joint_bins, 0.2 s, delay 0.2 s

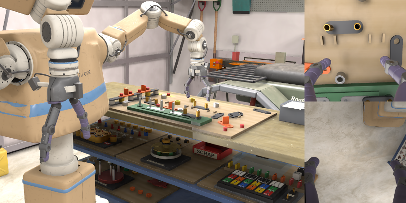R joints -14 141 26 124 -58 39 65, 309 -354 188, 0 0 -100, 0 100 0, 126, tips 0 -74 146, 0 74 147. L joints -15 118 -7 88 -64 23 -98, 293 635 83, 3 8 -100, 97 -26 1, 90, tips 0 54 146, 0 -53 147. Torso joints 468. Base. Camera 787 -983 469, -40 89 -24, 91 41 1

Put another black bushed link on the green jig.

128 128 128 128 128 128 128 255 128 128 128 128 128 128 101 131 128 97 139 155 116 183 128 128 128 128 128 128 128 128 128 128
